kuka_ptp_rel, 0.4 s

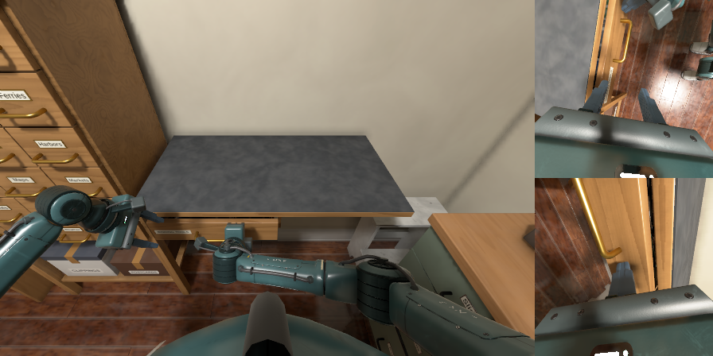R joints 42 -2 -87 72 -10 -74 0, 498 86 797, 78 0 -62, 62 0 78, 0. L joints 6 50 -9 114 63 -79 -69, 432 288 904, 32 -34 -88, -94 1 -35, 54. Torso joints 445. Base. Head 0 42. Camera 112 0 1380, 74 0 -67, 0 -100 0

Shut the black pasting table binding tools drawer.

R: PTP_REL {A1 0.84, A2 -0.87, A3 0.47, A4 -3.18, A5 -0.23, A6 2.40, A7 -0.08}
R: GRIP(1.3)
